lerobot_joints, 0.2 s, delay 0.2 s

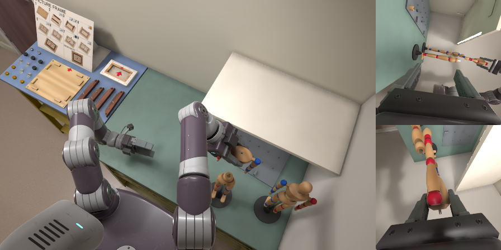R joints -29 -2 13 89 138 -96 -63, 379 -182 505, 12 -69 -72, 99 10 8, 48. L joints 40 45 39 98 -117 -87 -91, 341 167 181, 22 -97 -4, 1 -4 100, 81. Torso joints 766. Base. Camera 55 -173 1284, 39 21 -90, 49 -87 0
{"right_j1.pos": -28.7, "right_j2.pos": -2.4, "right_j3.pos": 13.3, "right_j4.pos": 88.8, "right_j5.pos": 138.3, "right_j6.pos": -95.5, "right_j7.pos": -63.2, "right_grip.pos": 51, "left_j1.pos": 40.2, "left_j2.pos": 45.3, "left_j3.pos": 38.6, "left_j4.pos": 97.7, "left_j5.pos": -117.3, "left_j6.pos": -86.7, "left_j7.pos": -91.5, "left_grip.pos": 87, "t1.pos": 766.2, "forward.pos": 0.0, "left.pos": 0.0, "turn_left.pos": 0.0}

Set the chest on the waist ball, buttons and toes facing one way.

{"right_j1.pos": -28.8, "right_j2.pos": -4.6, "right_j3.pos": 17.6, "right_j4.pos": 95.8, "right_j5.pos": 143.6, "right_j6.pos": -89.7, "right_j7.pos": -60.3, "right_grip.pos": 41, "left_j1.pos": 40.2, "left_j2.pos": 45.3, "left_j3.pos": 38.6, "left_j4.pos": 97.7, "left_j5.pos": -117.3, "left_j6.pos": -86.7, "left_j7.pos": -91.5, "left_grip.pos": 87, "t1.pos": 766.3, "forward.pos": 0.0, "left.pos": 0.0, "turn_left.pos": 0.0}
